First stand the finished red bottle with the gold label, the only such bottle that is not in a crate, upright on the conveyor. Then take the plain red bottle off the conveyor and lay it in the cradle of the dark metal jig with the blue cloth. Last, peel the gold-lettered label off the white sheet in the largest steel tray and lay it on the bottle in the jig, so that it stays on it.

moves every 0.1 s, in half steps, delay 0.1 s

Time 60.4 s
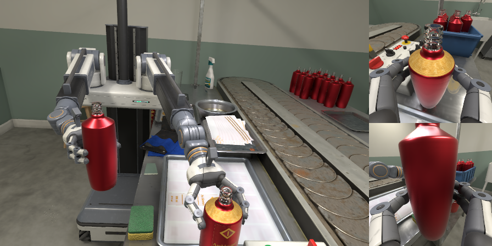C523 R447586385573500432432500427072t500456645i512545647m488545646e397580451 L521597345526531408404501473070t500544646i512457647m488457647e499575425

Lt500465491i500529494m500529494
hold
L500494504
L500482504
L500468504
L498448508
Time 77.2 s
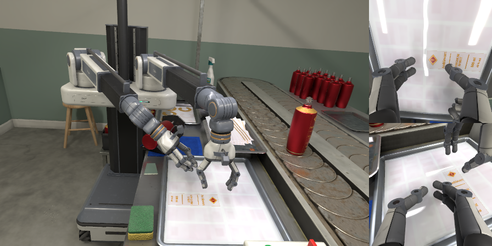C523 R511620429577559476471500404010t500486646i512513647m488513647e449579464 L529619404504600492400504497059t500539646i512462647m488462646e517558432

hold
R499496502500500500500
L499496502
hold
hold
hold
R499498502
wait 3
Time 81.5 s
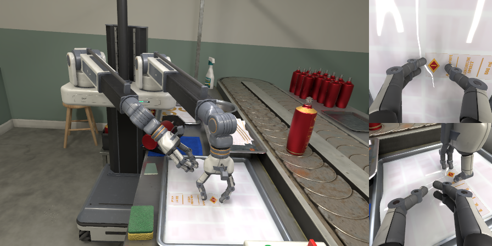C523 R511620429577559476470500405010t500486646i512513647m488513647e450579464 L530632405503600493400503497041t500538646i512485647m488473647e518569432

Li500505500
Lt500499500i500505500m500506499
Li500506499
Lt500499500i500507499m500506499
Lt500499500i500507499m500501499
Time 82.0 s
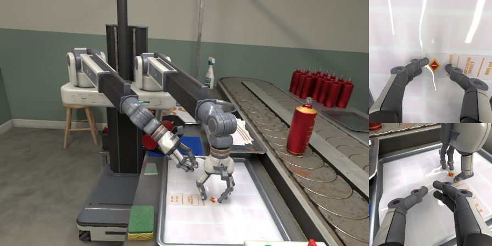C523 R511620429577559476470500405010t500486646i512513647m488513647e450579464 L530632405503600493400503497040t500539645i512490648m488475647e518569432

Lt500499500i500508499
Li500508499
Lt500493499i500508496m500505499
Lt500479496i500516491m500514496
Lt500468491i500524486m500522492
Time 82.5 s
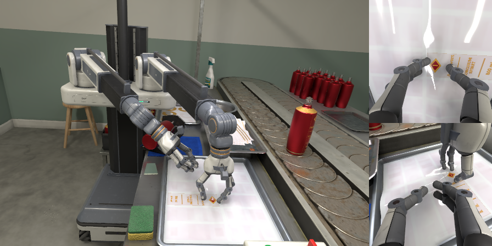C523 R511620429577559476470500405010t500486646i512513647m488513647e450579464 L529632405503600493400503497035t500538645i512494647m488478646e518569432

Lt500469490i500522488m500522492
Lt500477491i500516493m500517494
L499496502500500500500t500485494i500511495m500512497
Lt500508506i500490507m500488508
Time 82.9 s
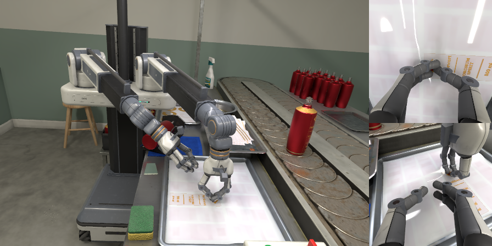C523 R511621429577559476470500405010t500486646i512513647m488513647e450579464 L529633405503600493400503497000t500513640i512510640m488502638e518570432

Lt500506506i500487507m500490509
Lt500504504i500490505m500493506
Lt500500502i500496502m500500502
Lt500499502m500502502
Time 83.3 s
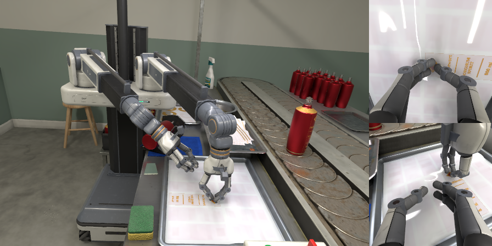C523 R511620429577559476470500405010t500486646i512513647m488513647e450579464 L530632405503600493400503497001t500515644i512500646m488495645e518569432

L499498502t500498501m500503501
Lt500497501m500504501
Lt500495500m500505500
Lt500495500
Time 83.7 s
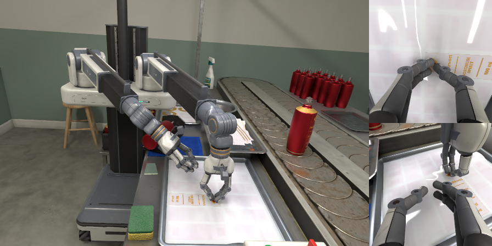C523 R511621429577559476470500405010t500486646i512513647m488513647e450579464 L530632405503600493400503497000t500514646i512500646m488496647e518569432

Lt500494499m500500499
Lt500495500
Lt500495500m500499500
Lt500495500
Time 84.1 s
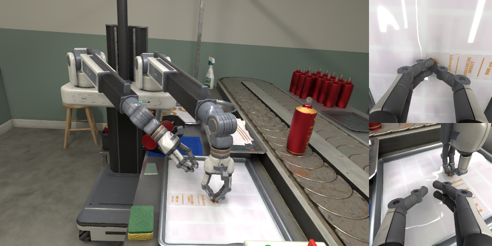C523 R511620429577559476470500405010t500486646i512513647m488513647e450579464 L530632405503600493400503497000t500508646i512499647m488497647e518569432

L498498499t500494500
L496492498501500503500t500495499i500503499m500503499
L494488499502500505500t500496497i500503498m500503498
L496488500t500509499i500490500m500491500
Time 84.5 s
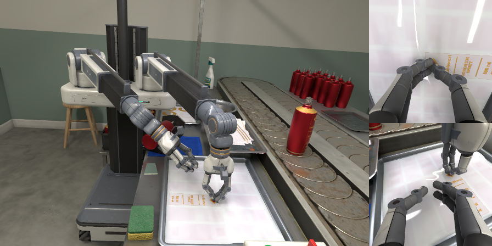C523 R511621429577559476470500405010t500486646i512513647m488513647e450579464 L529631405502600493400502497000t500506647i512498647m488496647e518568432

Lt500520500i500473501m500475501
Lt500531500i500468500m500469500
Li500474499m500474499
Lt500515499m500485499
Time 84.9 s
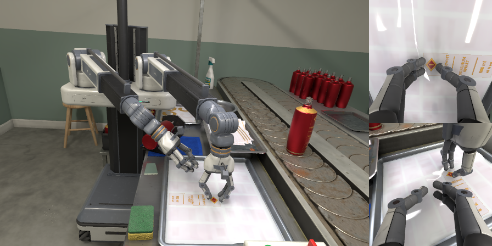C523 R511621429577559476470500405010t500486646i512513647m488513647e450579464 L529630405501600494400500497031t500524646i512477648m488477648e519568431

hold
hold
Lt500505500i500494500m500494500
Lt500513500i500486500m500486500
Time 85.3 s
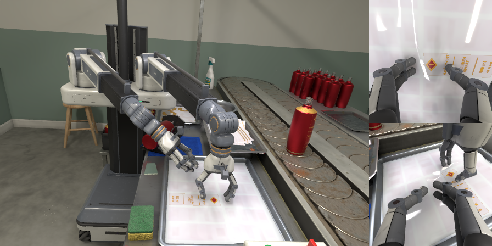C523 R511621429577559476470500405010t500486646i512513647m488513647e450579464 L529630405501600494400500497060t500539645i512462647m488462647e519567431

Lt500521500i500479500m500479500
Lt500519500i500480500m500480500
Lt500513499
hold
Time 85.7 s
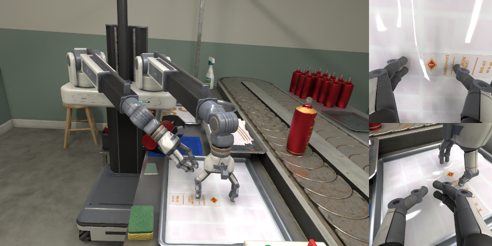C523 R511621429577559476470500405010t500486646i512513647m488513647e450579464 L529630405501600494400500497103t500560646i512441647m488440647e519568431

Lt500503500
Lt500501500
hold
hold
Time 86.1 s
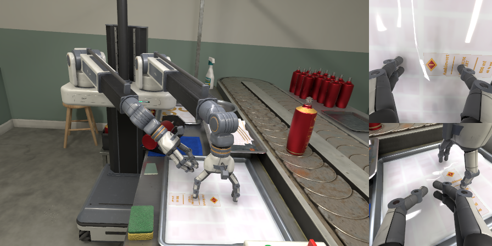C523 R511621429577559476470500405010t500486646i512513647m488513647e450579464 L529630405501600494400500497110t500564645i512438647m488437647e519568431

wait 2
L499498502
L499504502
L499510502
L499512502
L499508502
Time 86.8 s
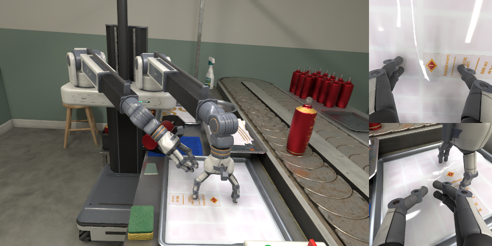C523 R511621429577559476470500405010t500486646i512513647m488513647e450579464 L529632405501600494400500497110t500564645i512438647m488437647e519569431

L499506502
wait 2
Lt500492501i500506500m500506500
Lt500487501i500511500m500512500
Lt500487500i500511499
